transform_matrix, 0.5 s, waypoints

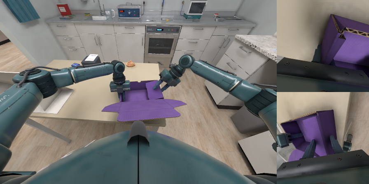R 498 -123 879, -6 54 -84, 7 -84 -54, 46. L 464 100 820, -27 -3 -96, 10 -99 0, 12. Base. Head 0 49. Camera 104 -1 1296, 66 0 -75, 0 -100 0
right matrix: 0.996 0.069 -0.063 0.498 0.092 -0.837 0.539 -0.123 -0.015 -0.542 -0.840 0.879; gripper: 0.046
left matrix: 0.957 0.102 -0.272 0.464 0.097 -0.995 -0.031 0.100 -0.274 0.003 -0.962 0.820; gripper: 0.012
base: 0.000 0.000 0.000
head: 0.000 0.849

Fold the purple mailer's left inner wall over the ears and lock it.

right matrix: 0.995 0.098 -0.034 0.499 0.103 -0.975 0.197 -0.119 -0.014 -0.199 -0.980 0.855; gripper: 0.028
left matrix: 0.936 0.096 -0.337 0.459 0.094 -0.995 -0.025 0.102 -0.338 -0.008 -0.941 0.805
head: 0.002 0.848
